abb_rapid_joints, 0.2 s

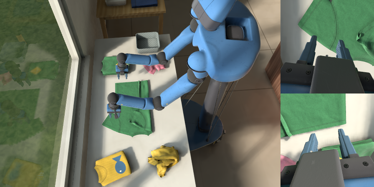R joints -21 37 76 -1 -109 -81, 615 -12 107, 8 1 -100, 98 21 8, 50. L joints 13 31 86 0 -112 -91, 606 337 105, 8 2 -100, -97 -21 -8, 47. Torso joints 622. Base. Camera 217 1176 1676, 12 -55 -83, -99 -15 -5
T_ROB_R: MoveAbsJ [-21.1,37.1,76.0,-1.0,-108.8,-81.1], vmax, fine, tool0;
T_ROB_R: g_MoveTo 49.6;
T_ROB_L: MoveAbsJ [13.0,31.4,85.7,0.0,-112.3,-90.9], vmax, fine, tool0;
T_ROB_L: g_MoveTo 47.5;
Set_torso [622.4];
Set_base [0.0,0.0,0.0];

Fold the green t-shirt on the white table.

T_ROB_R: MoveAbsJ [-20.6,42.6,67.2,-0.4,-108.4,-81.5], vmax, fine, tool0;
T_ROB_R: g_MoveTo 46.6;
T_ROB_L: MoveAbsJ [12.9,38.7,74.1,0.0,-111.1,-90.8], vmax, fine, tool0;
